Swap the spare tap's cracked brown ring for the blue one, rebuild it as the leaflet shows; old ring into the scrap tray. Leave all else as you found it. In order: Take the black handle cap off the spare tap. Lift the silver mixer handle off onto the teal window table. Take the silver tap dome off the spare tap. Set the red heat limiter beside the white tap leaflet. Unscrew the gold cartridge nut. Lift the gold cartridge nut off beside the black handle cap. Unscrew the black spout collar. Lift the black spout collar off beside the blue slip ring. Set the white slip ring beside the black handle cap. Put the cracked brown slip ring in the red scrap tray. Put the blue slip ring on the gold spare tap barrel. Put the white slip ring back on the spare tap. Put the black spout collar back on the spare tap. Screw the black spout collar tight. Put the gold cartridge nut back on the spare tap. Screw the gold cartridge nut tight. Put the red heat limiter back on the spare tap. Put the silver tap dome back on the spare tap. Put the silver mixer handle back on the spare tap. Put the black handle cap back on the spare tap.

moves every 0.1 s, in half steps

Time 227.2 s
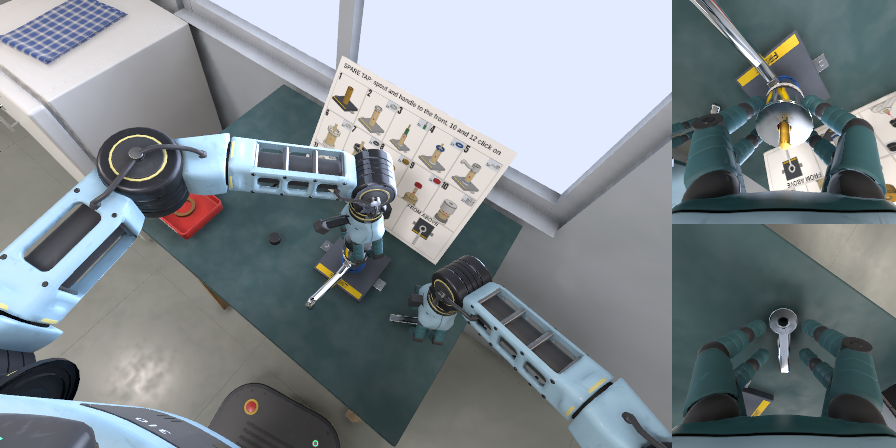C560 R555683295500600500486500401036t518474631i519526632m481525631r481474631e583599231 L519661328500600501469500595038t520527630i519473630m481475630r481526630e444594317

R498514500 L496520498
R498510502 L496512498
R498510502 L496504498
R498508502 L496498498
R498506500 L496494498
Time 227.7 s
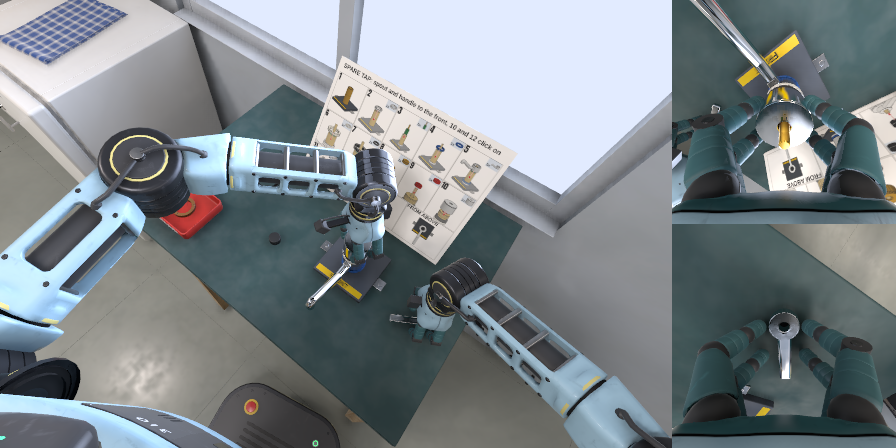C560 R555686295500600499486499401036t518474631i519526632m481525631r481474631e583600231 L519661328500600500470500595038t520527630i519473630m481475630r481526630e444594317

L496492498
hold
hold
hold
R496500498i500500499 L496498498
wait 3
